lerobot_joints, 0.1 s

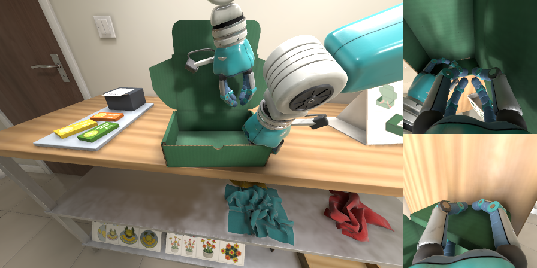R joints 82 30 -95 105 46 -75 -37, 478 -65 25, 53 -2 -85, -66 62 -43, 16, tips 0 -14 122, 15 0 122, 0 15 121, -15 0 121. L joints 100 31 -94 90 90 -54 -49, 509 -3 131, 26 -24 -93, 64 77 -2, 15, tips 0 15 123, 14 0 123, 0 -14 123, -14 0 123. Torso joints 479. Base. Head 12 32. Camera 164 19 235, 83 18 -53, 21 -98 0
{"right_j1.pos": 82.2, "right_j2.pos": 29.8, "right_j3.pos": -95.0, "right_j4.pos": 104.8, "right_j5.pos": 45.6, "right_j6.pos": -74.6, "right_j7.pos": -37.3, "right_grip.pos": 13, "right_thumb_x.pos": 0.0, "right_thumb_y.pos": -14.5, "right_thumb_z.pos": 121.8, "right_index_x.pos": 15.1, "right_index_y.pos": 0.0, "right_index_z.pos": 122.0, "right_middle_x.pos": 0.0, "right_middle_y.pos": 14.8, "right_middle_z.pos": 120.7, "right_ring_x.pos": -14.7, "right_ring_y.pos": 0.0, "right_ring_z.pos": 120.9, "left_j1.pos": 99.6, "left_j2.pos": 31.4, "left_j3.pos": -94.2, "left_j4.pos": 89.6, "left_j5.pos": 89.6, "left_j6.pos": -54.0, "left_j7.pos": -49.1, "left_grip.pos": 12, "left_thumb_x.pos": 0.0, "left_thumb_y.pos": 14.8, "left_thumb_z.pos": 122.9, "left_index_x.pos": 13.7, "left_index_y.pos": 0.0, "left_index_z.pos": 122.7, "left_middle_x.pos": 0.0, "left_middle_y.pos": -13.7, "left_middle_z.pos": 122.7, "left_ring_x.pos": -13.5, "left_ring_y.pos": 0.0, "left_ring_z.pos": 123.0, "t1.pos": 479.1, "forward.pos": 0.0, "left.pos": 0.0, "turn_left.pos": 0.0, "pan.pos": 11.9, "tilt.pos": 31.7}

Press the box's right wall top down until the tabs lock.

{"right_j1.pos": 82.2, "right_j2.pos": 29.9, "right_j3.pos": -95.0, "right_j4.pos": 104.9, "right_j5.pos": 45.5, "right_j6.pos": -74.5, "right_j7.pos": -37.2, "right_grip.pos": 12, "right_thumb_x.pos": 0.0, "right_thumb_y.pos": -14.6, "right_thumb_z.pos": 121.3, "right_index_x.pos": 11.8, "right_index_y.pos": 0.0, "right_index_z.pos": 120.3, "right_middle_x.pos": -1.0, "right_middle_y.pos": 14.6, "right_middle_z.pos": 120.7, "right_ring_x.pos": -13.1, "right_ring_y.pos": 0.0, "right_ring_z.pos": 120.2, "left_j1.pos": 99.8, "left_j2.pos": 29.6, "left_j3.pos": -94.1, "left_j4.pos": 87.5, "left_j5.pos": 89.8, "left_j6.pos": -54.7, "left_j7.pos": -48.5, "left_grip.pos": 13, "left_thumb_x.pos": 0.0, "left_thumb_y.pos": 14.8, "left_thumb_z.pos": 123.0, "left_index_x.pos": 14.8, "left_index_y.pos": 0.0, "left_index_z.pos": 123.1, "left_middle_x.pos": 0.0, "left_middle_y.pos": -14.7, "left_middle_z.pos": 123.1, "left_ring_x.pos": -14.8, "left_ring_y.pos": 0.0, "left_ring_z.pos": 123.4, "t1.pos": 479.1, "forward.pos": 0.0, "left.pos": 0.0, "turn_left.pos": 0.0, "pan.pos": 11.9, "tilt.pos": 31.7}
